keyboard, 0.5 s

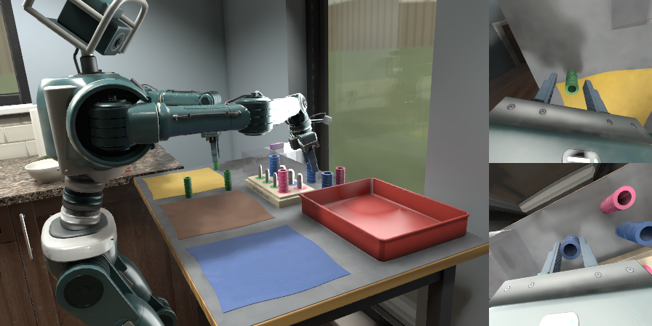R 193 356 1184, 25 97 6, 22 0 -98, 33. L -128 356 1390, 1 100 1, -3 1 -100, 51. Base. Camera 406, -2 27 96, 100 6 0

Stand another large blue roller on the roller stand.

R> r42 x3
